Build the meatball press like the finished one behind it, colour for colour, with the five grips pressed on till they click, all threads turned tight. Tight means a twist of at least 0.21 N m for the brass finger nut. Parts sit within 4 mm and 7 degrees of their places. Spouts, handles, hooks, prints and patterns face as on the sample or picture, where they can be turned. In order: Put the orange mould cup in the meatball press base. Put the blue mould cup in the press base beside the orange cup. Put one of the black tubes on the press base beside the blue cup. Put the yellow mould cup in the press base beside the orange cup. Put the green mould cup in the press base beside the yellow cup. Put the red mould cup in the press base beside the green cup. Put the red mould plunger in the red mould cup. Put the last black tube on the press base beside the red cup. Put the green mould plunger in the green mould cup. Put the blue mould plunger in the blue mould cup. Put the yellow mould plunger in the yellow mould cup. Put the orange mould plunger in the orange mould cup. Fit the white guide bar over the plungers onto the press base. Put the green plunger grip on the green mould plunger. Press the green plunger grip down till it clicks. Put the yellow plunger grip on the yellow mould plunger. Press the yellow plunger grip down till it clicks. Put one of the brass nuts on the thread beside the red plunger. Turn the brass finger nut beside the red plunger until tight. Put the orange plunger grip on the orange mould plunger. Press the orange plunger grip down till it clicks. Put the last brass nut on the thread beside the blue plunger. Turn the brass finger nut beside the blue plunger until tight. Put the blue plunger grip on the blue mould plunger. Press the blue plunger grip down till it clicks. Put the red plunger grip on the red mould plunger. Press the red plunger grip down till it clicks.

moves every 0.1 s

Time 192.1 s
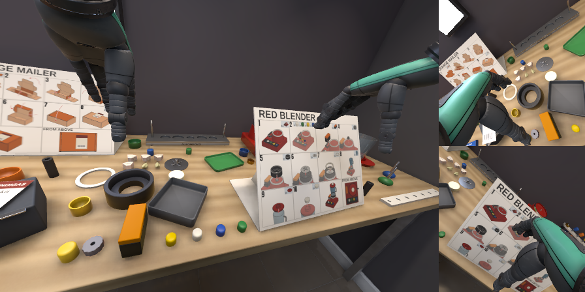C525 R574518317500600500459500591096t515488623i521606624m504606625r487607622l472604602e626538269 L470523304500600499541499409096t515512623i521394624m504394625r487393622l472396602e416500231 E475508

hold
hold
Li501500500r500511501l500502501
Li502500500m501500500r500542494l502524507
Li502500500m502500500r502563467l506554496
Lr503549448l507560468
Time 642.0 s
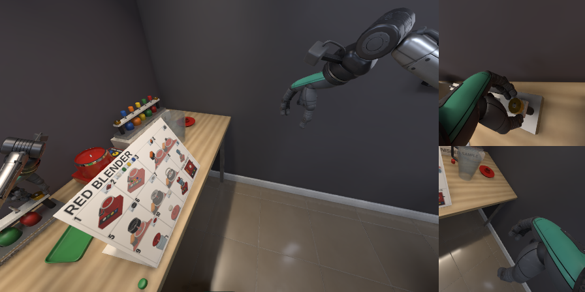C539 R561552344500600500474500597063t515507625i524585625m506585625r490540566l478539559e622540266 L342617321500600501593500537037t515479624i523427626m506427625r490460566l479461559e397582251 E500536

Lt500497500i500503500m500502500
Lt500492500i500505500m500508500
Lt500490500i500505500m500509500
Lt500496500i500506500m500505500
Lt500502500i500506500m501500500
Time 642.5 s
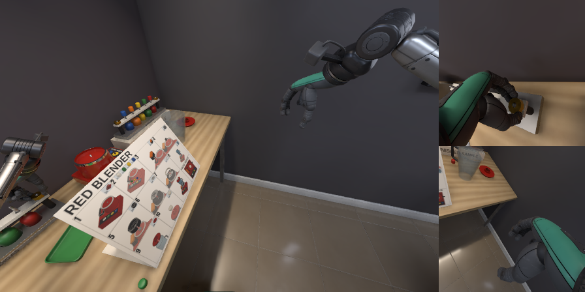C539 R561552344500600500474500597063t515507625i524585625m506585625r490540566l478539559e622540266 L342617321500600501593500537026t515474625i523433626m506434626r490460566l479461559e397582251 E500536

Lt501484495i499507498m500507497r500500499l500500499
Lt503467487i498513495m499515493r500500497l500500497
Lt504461483i498516494m499517492l501500497
L500499499500502500500t504461482i498517493m499518492r500500497
L499499499500514500500t505459480i497519493m499520491r500500497l501499498
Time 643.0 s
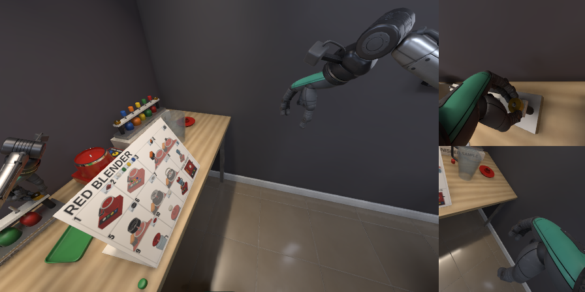C539 R561552344500600500474500597063t515507625i524585625m506585625r490540566l478539559e622540266 L342617321500600501594500535021t517472624i524436625m506436624r490460562l479461556e397582250 E500536

L499499499500528500500l501499498
L499499499500537500500t502461482i498518493m500518492r500500497l500500498
L499499499500537500500t499463483i499518493m501515492l500500498
L499499501501524501500t497465485i499517494m501513494r500499497l500500498
L500499503501511501500t496469487i498516494m500509495l500499498
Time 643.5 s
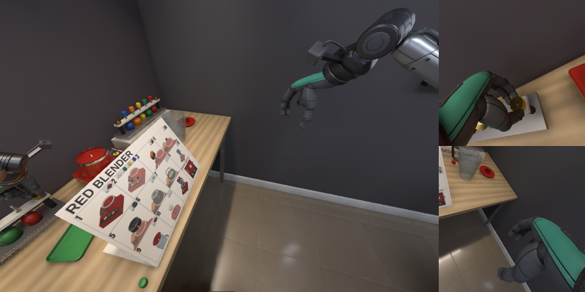C539 R561552344500600500474500597063t515507625i524585625m506585625r490540566l478539559e622540267 L342617320500600500599500487020t521472624i524434625m506440624r490459558l479460553e393583237 E500536

Lt494471489i498515495m500507497r500499498
L500499504t493472489i498514495m500506497r500499498l500499499
Lt493473490l500499499
L499499503500506499500t493473490r499499499e496496496
L499499503500514500500t493470488i499517495m500508496r499499499
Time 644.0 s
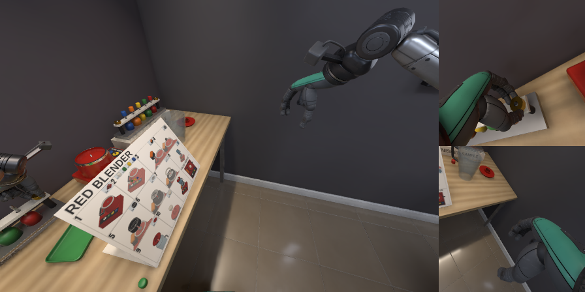C539 R561552344500600500474500597063t515507625i524585625m506585625r490540566l478539559e622540266 L342617320500600499598500482020t520472624i522434625m505440624r490458556l478458551e392582236 E500536

L500499503501516500500t494467486i499518494m500510496
L500499503501511500500t493466485
L500499504m501509496r500499500
Lt492467486m501508496
Lt491468486m501507496
Lt496476492i500514496m500505497
Lt497491498i500505499m500502499
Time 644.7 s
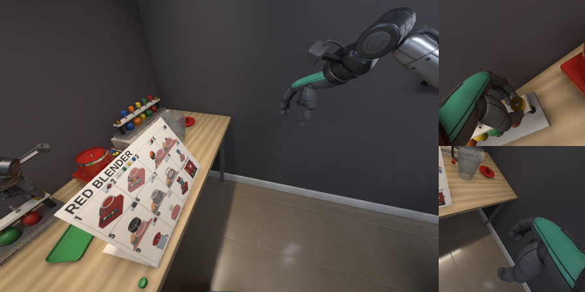C539 R561552344500600500474500597063t515507625i524585625m506585625r490540566l478539559e622540266 L342617320500600499596500471021t520472624i522433625m505440624r490457556l478458551e391581232 E500536

Lt500501500i500499500m500499500
Lt500501500
Lt500501500i500498500m500498500
Lt500501500i500498500m500498500
Lt499504499i500494500m500493500r500501501l500501501
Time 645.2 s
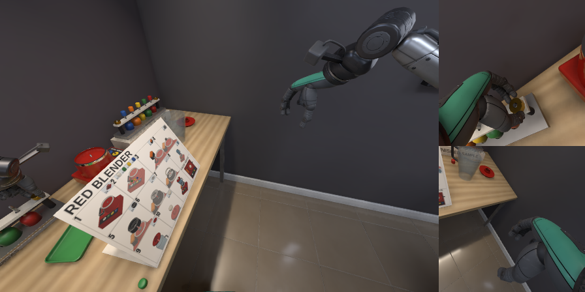C539 R561552344500600500474500597063t515507625i524585625m506585625r490540566l478539559e622540266 L342617321500600500595500470028t520476624i522430625m505436624r490457556l478458551e391581232 E500536

Lt497505500i501496500m501490500r500500503
Lt496503500i501498500m502490501r500501504l501502505
Li501501500m501496501r500501503l501501504
Lt498500500r500502506l501502504
Ll500500504
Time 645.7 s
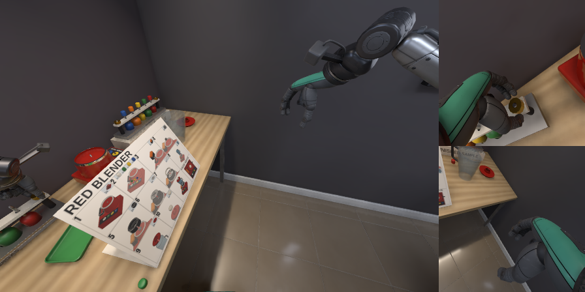C539 R561552344500600500474500597063t515507625i524585625m506585625r490540566l478539559e622540266 L342617321500600500595500470037t516480624i523428625m506427625r490459563l479461556e391581232 E500536

Lr500501504l500500504
Lr500500502l500500502
Lt499499500
Lr500500501
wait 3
L500499500500499500500
L500498500500493500500
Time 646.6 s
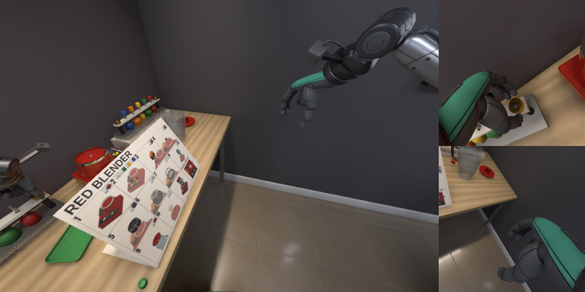C539 R561552344500600500474500597063t515507625i524585625m506585625r490540566l478539559e622540266 L342617321500600500596500471036t515479624i523428625m506427625r490460566l478461559e391581232 E500536

L500498500500486500500
L501499501500479500500
L501500501500473500500
L500500500500470500500
L500499500500470499500
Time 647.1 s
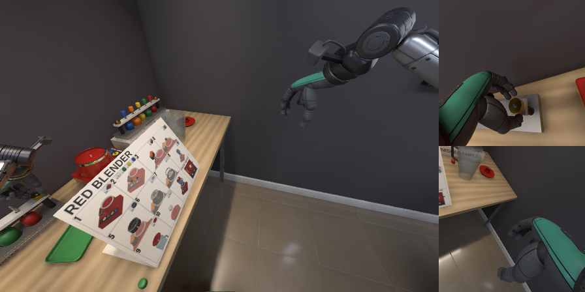C539 R561552344500600500474500597063t515507625i524585625m506585625r490540566l478539559e622540266 L342617321500600500599500512036t515479624i523428625m506427625r490460566l478461559e394582242 E500536

L500499500500475500500
L501500500500481500500
L501501500499489500500
hold
L500500500
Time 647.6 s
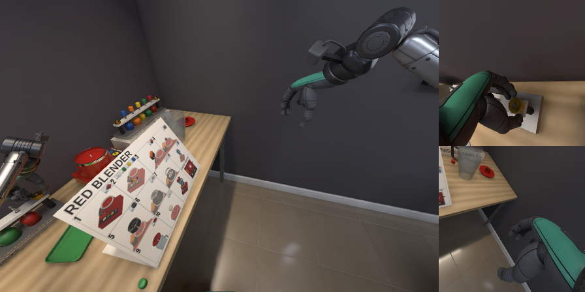C539 R561552344500600500474500597063t515507625i524585625m506585625r490540566l478539559e622540266 L342617321500600500594500535036t515479624i523428625m506427625r490460566l478461559e396582251 E500536

Lt500498500i500503500m500503500
Lt500492500i500505500m500508500
Lt500491500i500505500m500505500
Lt500496500i500505500m500505500
Lt500502500i500505500m500504500
Lt501492498i500503499m500504499
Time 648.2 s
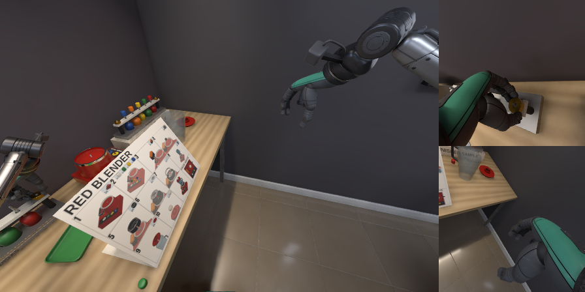C539 R561552344500600500474500597063t515507625i524585625m506585625r490540566l478539559e622540266 L342617321500600500594500535026t515474625i524433626m506433626r490460566l478461559e396582250 E500536

Lt503474491i499510496m500510495r500500497l501499498
Lt505459482i498517494m499517492
L500499500500502500500t506457479i497519493m499519491r500500497l501499497
L499499500501514500500i497520493m499519491r500500497
L498499499501528500500t506461482i497519493m500518492l500500498
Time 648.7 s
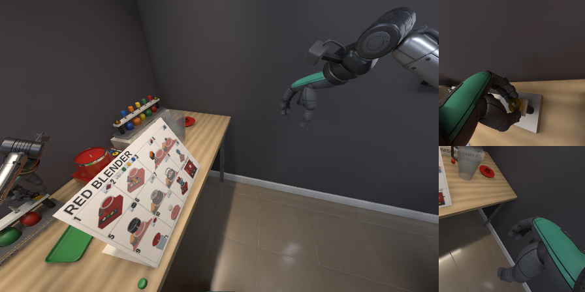C539 R561552344500600500474500597063t515507625i524585625m506585625r490540566l478539559e622540266 L342617321500600500596500528021t514471624i524435625m505436625r490460562l479460556e396582248 E500536

L499499500501537501500t506462482r500500497l500500498e486498461
L499499501500536501500t504462483m500515493l500500498
L499499502500524500500t500465485i497517494m499511494r500499497l500499498
L499499503501511500500t496468487i498516495m500509496l500499498
L500499504t494471489i499515496m500507497r500499497l500499498
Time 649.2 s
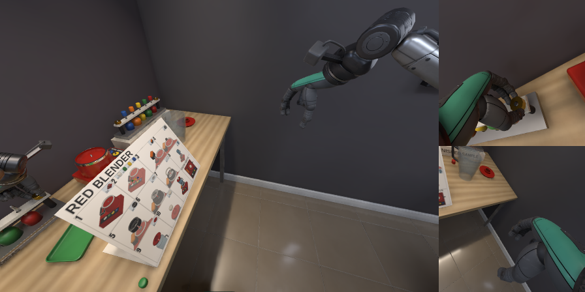C539 R561552344500600500474500597063t515507625i524585625m506585625r490540566l478539559e622540266 L342617320500600500599500484020t522471624i523434625m505440624r490459558l478459553e392581236 E500536

Lt493472489i499516495m501506497r500499498l500499498
Lt492473490i499516495m501506497
L499499504500506500500t491475491i499515496m501505498r500499499
L500499504500515500500t491475491r499499499
L500499504501517500500t491475491i499514496
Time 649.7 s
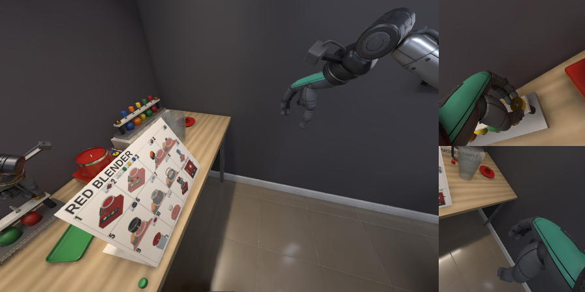C539 R561552344500600500474500597063t515507625i524585625m506585625r490540566l478539559e622540266 L342617320500600499597500477021t520472624i524433626m505439624r490458556l478458551e391581234 E500536

L500499503501511500500t490475491
hold
hold
L500499504501496500500t489475490
L500499504501491500500t495481494i498511497m501504498
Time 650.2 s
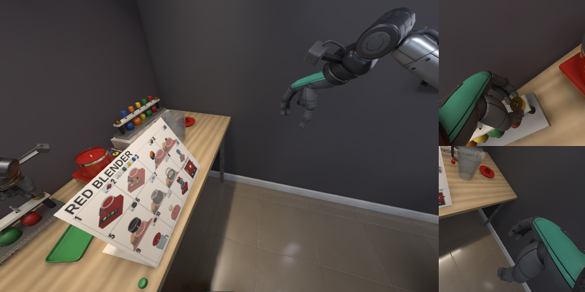C539 R561552344500600500474500597063t515507625i524585625m506585625r490540566l478539559e622540266 L342617320500600500595500470021t520472624i525433626m505439624r489457556l478458551e391581232 E500536

L500499504501492499500t497493498i499504499m500501499
Lt501500500i500499500m500500499
Lt502501500i500498500m500499500
Lt502501500i500497500m500499500
Lt501501500i500497500m500498500
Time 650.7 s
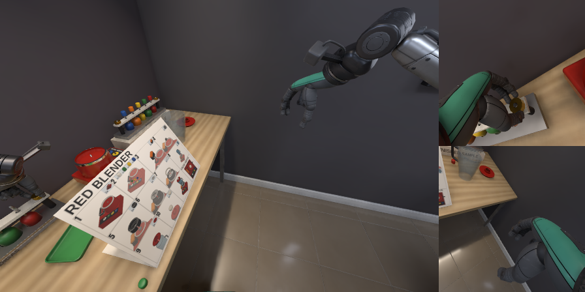C539 R561552344500600500474500597063t515507625i524585625m506585625r490540566l478539559e622540266 L342617321500600500598500478026t520475625i524432626m505436624r489457556l478458551e391581234 E500536

L501500501t500504500i500495500m500494500r500501501l500501501
Lt497505500m501491501r501503503
Li499498500m502492501r500502506l501502505
Lt497501500m501497501r500501505l501501503
Lt498500500m501500500l501502504
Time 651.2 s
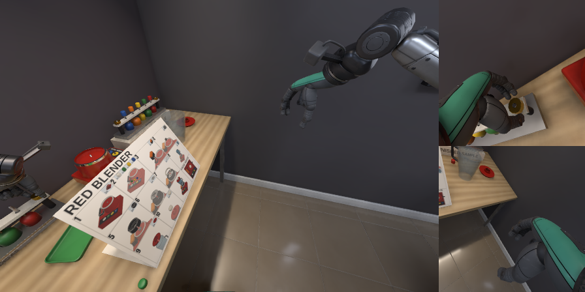C539 R561552344500600500474500597063t515507625i524585625m506585625r490540566l478539559e622540266 L342617321500600501598500478038t517480625i524427626m506427625r490460561l478460555e391581234 E500536

Lr500500502l500501504
Lt499500500r500500502
Lr500500502l500499503
Lr500500502
Lr500500502l501500501
L500495500
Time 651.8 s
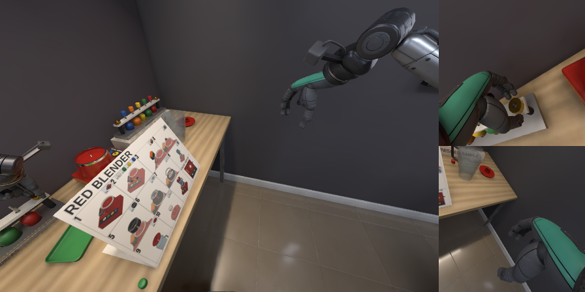C539 R561552344500600500474500597063t515507625i524585625m506585625r490540566l478539559e622540266 L342617321500600501598500478037t515479625i524427626m507427625r490460565l478461560e391581234 E500536

L500489500
L500480500
L500475499
L500474500
L500479500
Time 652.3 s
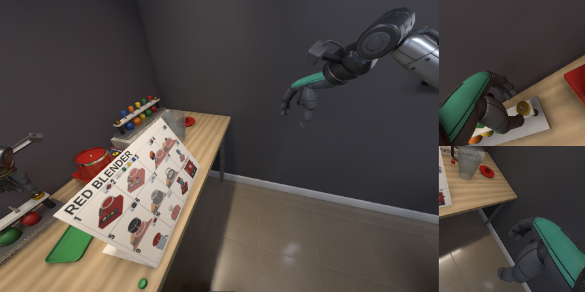C539 R561552344500600500474500597063t515507625i524585625m506585625r490540566l478539559e622540266 L342609321500600501598500478037t515479625i524427626m507427625r490460566l479461560e390579235 E500536

L500484501500502500500
L501488503500506500500
L502486506500510500500
L503483508500515500500
L503479510500518501500
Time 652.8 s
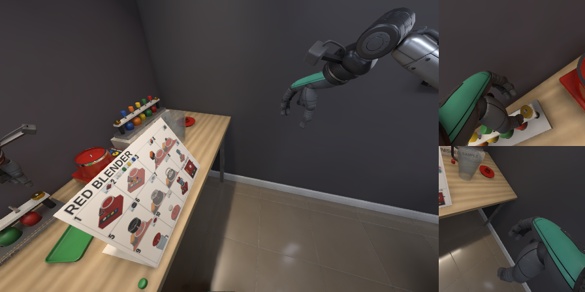C539 R561552344500600500474500597063t515507625i524585625m506585625r490540566l478539559e622540266 L343600323500600500594500466037t515479625i524427626m507427625r490460566l479461560e388576235 E500536

L504478511500519501500e493488499
L504477512500520500500
L503477511500520500500
L503478511500520500500
L504478511501519500500
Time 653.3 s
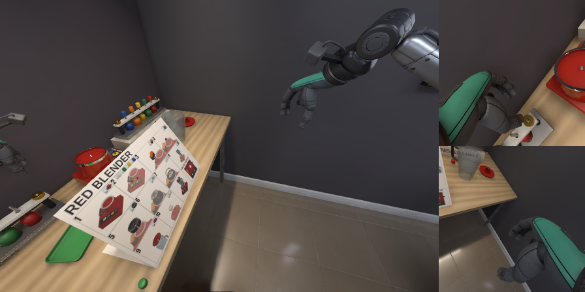C539 R561552344500600500474500597063t515507625i524585625m506585625r490540566l478539559e622540266 L345590329500600500577500436037t515479625i524427626m507427625r490460566l479461560e385571236 E500536

L504477511501519500500
L504479510500518500500
L503482509500516500500
L502487507500511500500
L501492504500507500500
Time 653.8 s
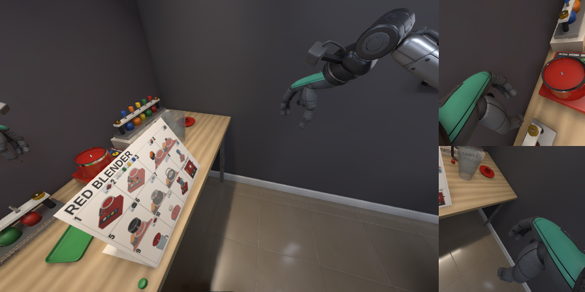C539 R561552344500600500474500597063t515507625i524585625m506585625r490540566l478539559e622540266 L346581333500600500557500418037t515479625i524427626m507427625r490460566l479461560e383565239 E500536

hold
hold
hold
B502501496
B509502486
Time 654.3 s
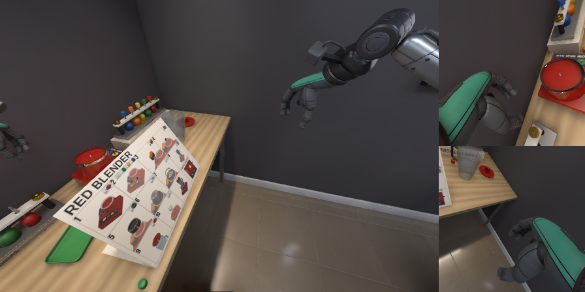C539 R561552344500600500474500597063t515507625i524585625m506585625r490540566l478539559e622540267 L346579334500600500554500416037t515479625i524427626m507427625r490460566l479461560e383565239 E500536

B519503471
L500501503500500500500 B528504457
B534505446
B537505442
B537505443
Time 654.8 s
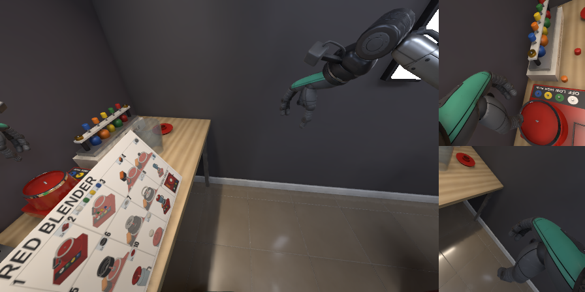C539 R561552344500600499474501597063t515507625i524585625m506585625r490540566l478539559e622540266 L347580334500600500554500416037t515479625i524427626m507427625r490460566l479461560e383565234 E500536

B532504451
B524503462
B514502477
hold
hold
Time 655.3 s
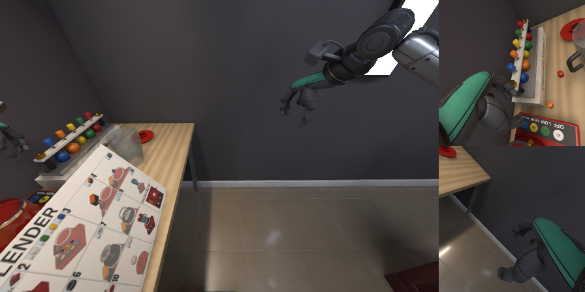C539 R561552344500600499474501597063t515507625i524585625m506585625r490540566l478539559e622540265 L346580334500600500554500416037t515479625i524427626m507427625r490460566l479461560e383564239 E500536

hold
hold
hold
hold
hold
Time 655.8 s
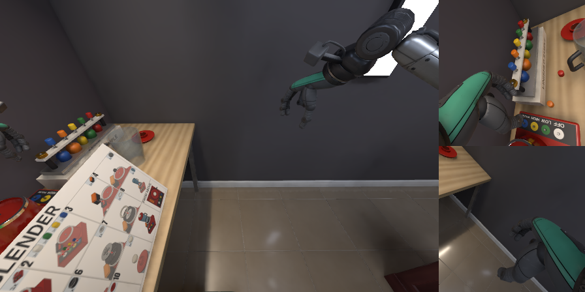C539 R561552344500600500474500597063t515507625i524585625m506585625r490540566l478539559e622540266 L346579334500600500554500416037t515479625i524427626m507427625r490460566l479461560e383565239 E500536

hold
hold
L501499501499503501500t500497500i500502500m500501500
L502500504497506503500t500492498i500505499m500504499r500499499l500500498
L503500507495510505500t500499500i500501500m500501500r500500501l500500499
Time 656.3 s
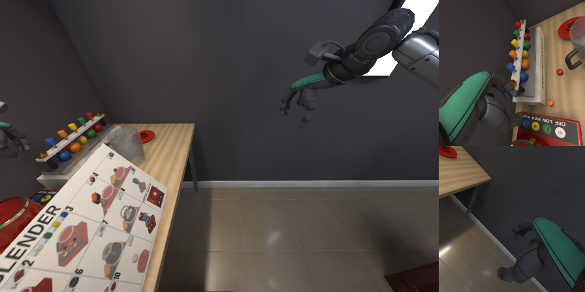C539 R561552344500600500474500597063t515507625i524585625m506585625r490540566l478539559e622540266 L347579334498600498551500414032t515476624i524429625m507429625r490460565l479461559e383564240 E500536

L505500508494512507500r500500501l500500501
L508499503494514508500l500500501
L512500494494515508500
L518500481494515508500
L520500476495515509500
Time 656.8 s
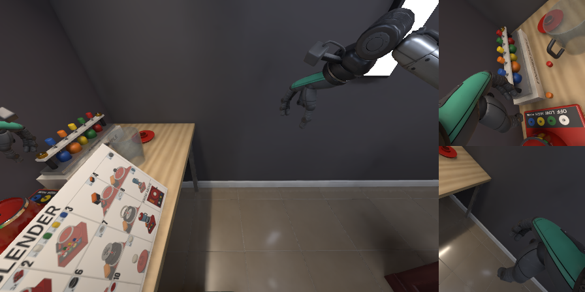C539 R561552344500600500474500597063t515507625i524585625m506585625r490540566l478539559e622540266 L351580333484598490530495405034t515477625i524429626m507429625r490460566l478461560e382562238 E500536

L512500495495515509500
L499502521496514508500
L490511537496513508500
L489525538497512508500
L494540528498511507500
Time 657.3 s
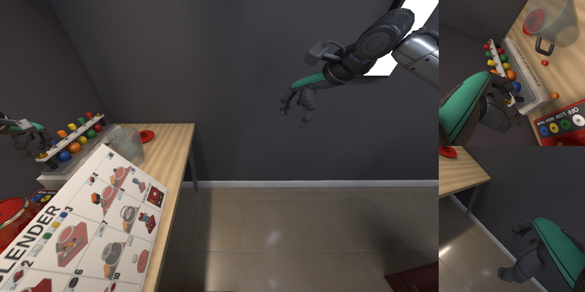C539 R561552344500600500474500597063t515507625i524585625m506585625r490540566l478539559e622540266 L351584340467594489507490401034t515478625i524429626m507429625r490460566l478461560e382558243 E500536

L499550515500509506500
L502555506500508506500
L503555504500508506500
L503554505499508506500
L503550505499508505500
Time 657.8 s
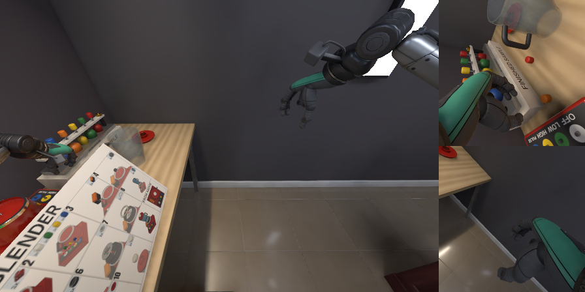C539 R561552344500600500474500597063t515507625i524585625m506585625r490540566l478539559e622540266 L351612346455589493492488401034t515478625i524429626m507429625r490460566l478461560e385567244 E500536

L502540504500506504500
L501528502500504503500
L501514501
hold
hold
L500500500
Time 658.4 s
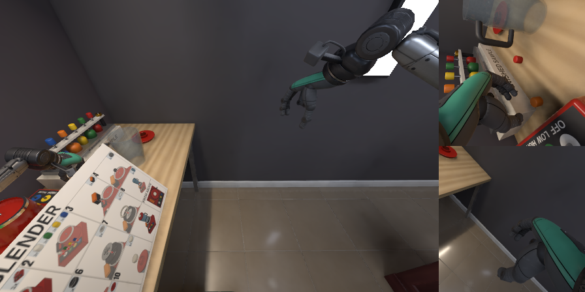C539 R561552344500600500474500597063t515507625i524585625m506585625r490540566l478539559e622540266 L351622347452588495488488401034t515478625i524429626m507429625r490460566l478461560e387571244 E500536

hold
Le498496500
L500499500e494488499
Le491482499
Le491481500
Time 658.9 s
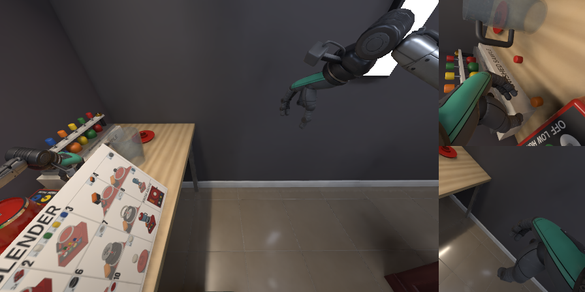C539 R561552344500600500474500597063t515507625i524585625m506585625r490540566l478539559e622540266 L351622347452588495488488401034t515478625i524429626m507429625r490460566l478461560e386568244 E500536

Le493483499
Le494485501
hold
hold
hold
hold
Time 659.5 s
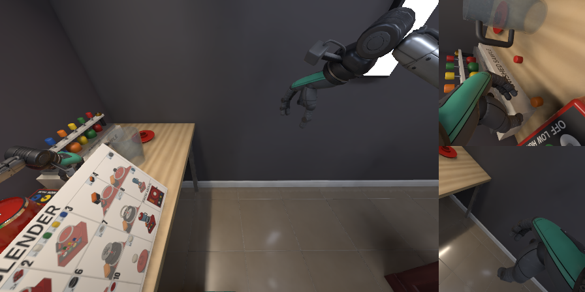C539 R561552344500600500474500597063t515507625i524585625m506585625r490540566l478539559e622540266 L351622347452588495488488401034t515478625i524429626m507429625r490460566l478461560e383562244 E500536

L498509500
L497518501
L496525501
L496525501
L498525501
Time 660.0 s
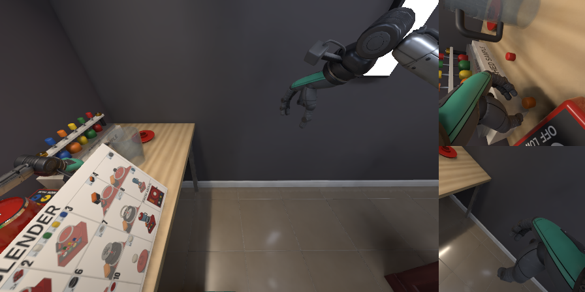C539 R561552344500600500474500597063t515507625i524585625m506585625r490540566l478539559e622540266 L349632347452588495488488401034t515478625i524429626m507429625r490460566l478461560e385566246 E500536

L499523501
L500520500
L500517500
L500511500
hold
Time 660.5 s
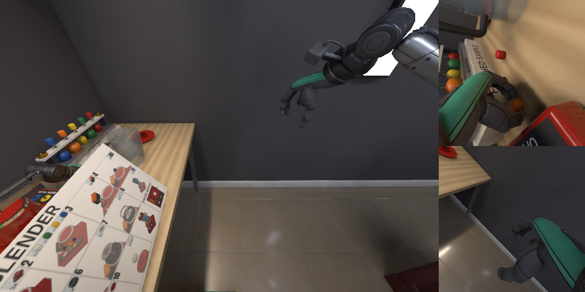C539 R561552344500600500474500597063t515507625i524585625m506585625r490540566l478539559e622540266 L349640348452588495488488401033t515478625i523430625m507429625r490460566l478461560e388570249 E500536

hold
Lt500496500i501503500m500503500
Lt500494500i501505500m500505500
Lm500505500
Lt500495500i500505500m500505500
L500501498t500495500i500505500m500505500
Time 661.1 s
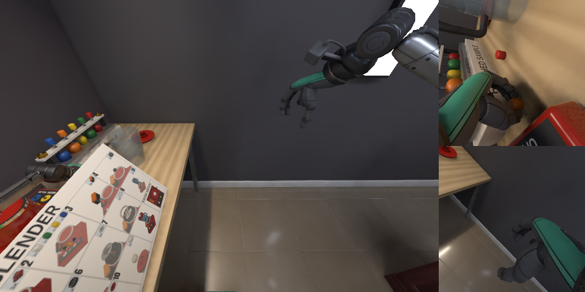C539 R561552344500600500474500597063t515507625i524585625m506585625r490540566l478539559e622540266 L349640348452588496488488401022t515472625i524434625m507434625r490460566l478461560e388570249 E500536

Lt500497499i500502499m500502499
Lt500491497i499504498m500503498r500500498l501500498
Lt501485495i499506498m499505497r500500497
L500499500t501490497i499505499m499504499r500500497l501500497
L500494500r500500497
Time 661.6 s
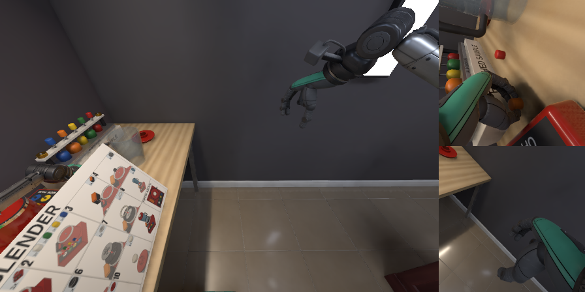C539 R561552344500600500474500597063t515507625i524585625m506585625r490540566l478539559e622540266 L349640347452588495488488401018t515469624i523435625m506436625r490460564l479461557e388570248 E500536

L500486500t501492498m500504499r500500497l501500497
L499477500r500500497
L500472499r500500497l500500498
L500473500r500499497l500500498
L500477500
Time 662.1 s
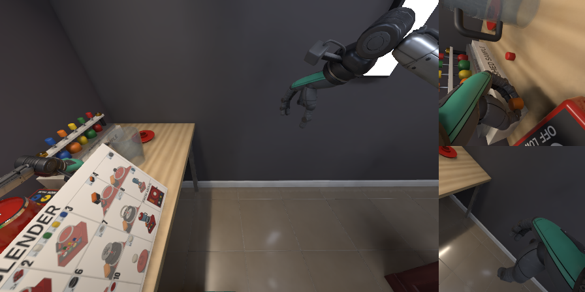C539 R561552344500600500474500597063t515507625i524585625m506585625r490540566l478539559e622540266 L349630347452588495488488401018t515469624i523435625m506436625r490460559l479461554e385566246 E500536

L500486500r500499498l500499498
hold
hold
Lt500492498r500499499l500499499
hold
L501495501500499499500
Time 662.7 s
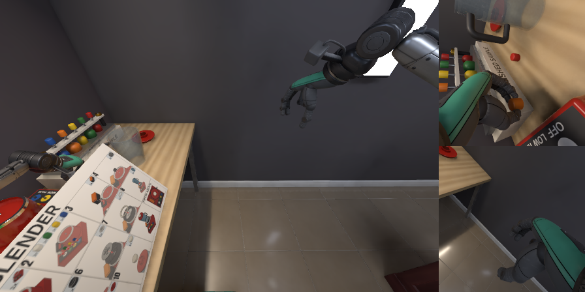C539 R561552344500600500474500597063t515507625i524585625m506585625r490540566l478539559e622540266 L349626347452588495488488401018t515469624i523435625m506436625r490458557l478459551e385564246 E500536

L503487503501497496500r499499499l500499500
L505477505502493493500
L507468507502490491500
L509461509503488489500
L510458510503487488500
